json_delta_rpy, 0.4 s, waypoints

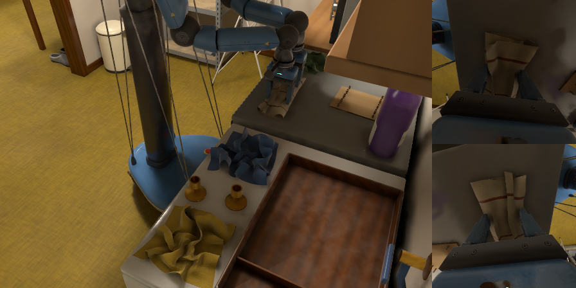R 483 -71 887, 0 0 -100, -100 1 0, 64. L 480 48 886, 1 0 -100, 100 -1 1, 64. Base. Camera 757 -1108 1610, -33 66 -67, 89 45 0

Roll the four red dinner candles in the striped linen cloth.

{"right": {"position": {"x": 2.2, "y": 0.2, "z": -0.2}, "rotation": {"roll": 0.0, "pitch": 4.4, "yaw": 0.0}, "grip": 0.71}, "left": {"position": {"x": 1.8, "y": 0.3, "z": 0.6}, "rotation": {"roll": 0.1, "pitch": 4.8, "yaw": -0.2}, "grip": 0.71}, "base": {"forward": 0.0, "left": 0.1, "turn_left": 0.0}}
